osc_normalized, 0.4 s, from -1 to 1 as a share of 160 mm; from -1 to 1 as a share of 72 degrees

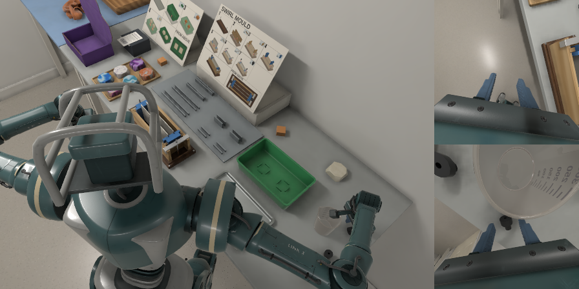R 234 -658 29, 5 -14 -99, 92 39 -1, 50. L 391 364 146, 32 13 -94, 37 -93 0, 45. Base. Camera -284 -273 1087, 59 11 -80, 19 -98 1

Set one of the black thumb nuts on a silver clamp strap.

[-0.002, 0.003, -0.104, -0.010, -0.002, 0.000, 0.09, 0.000, 0.000, 0.000, 0.000, 0.000, 0.000, 0.18, 0.000, 0.000, 0.000]
